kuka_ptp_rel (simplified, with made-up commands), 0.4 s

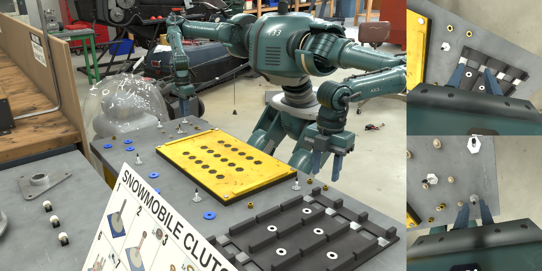R joints 104 60 -122 128 83 -70 67, 344 -234 47, 0 1 -100, 0 -100 -1, 24. L joints 126 95 -128 103 87 -88 19, 348 513 94, 1 -1 -100, -18 98 -1, 44. Torso joints 313. Base. Camera 1050 1072 585, -47 -78 -40, -84 54 -5

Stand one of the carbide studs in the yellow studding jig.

R: PTP_REL {A1 -3.51, A2 -1.24, A3 -0.96, A4 -1.72, A5 -3.37, A6 2.58, A7 0.75}
